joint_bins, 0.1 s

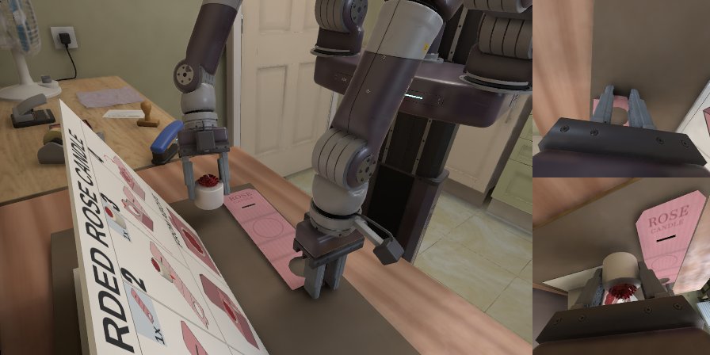R joints 6 40 45 69 63 31 -128, 525 -138 76, 22 44 -87, -90 43 -1, 57. L joints -7 64 8 82 0 26 -98, 511 136 29, -1 1 -100, 96 -27 -1, 28. Torso joints 912. Base. Camera 849 313 434, -64 -58 -51, -70 72 5

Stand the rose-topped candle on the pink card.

119 124 132 130 132 127 126 142 128 128 128 128 128 128 128 68 128 128 128 128
